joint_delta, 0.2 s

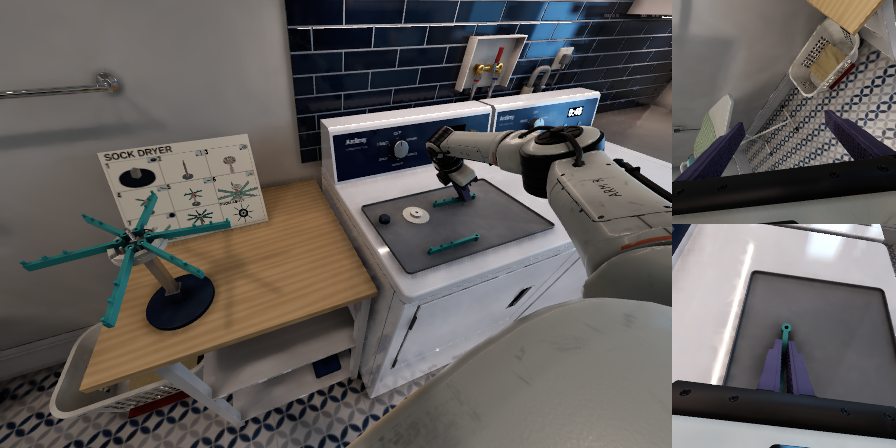R joints 88 54 -118 40 -108 72 98, 479 -742 23, -13 -61 -78, -98 22 0, 8. L joints -17 54 60 129 -118 97 -50, 382 538 209, 68 20 -71, -51 -56 -65, 128. Torso joints 403. Base. Camera 141 -43 483, 64 -39 -67, -52 -85 0

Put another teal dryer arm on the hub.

R533519497538485522501492 L500499501500500500499500 B500500500
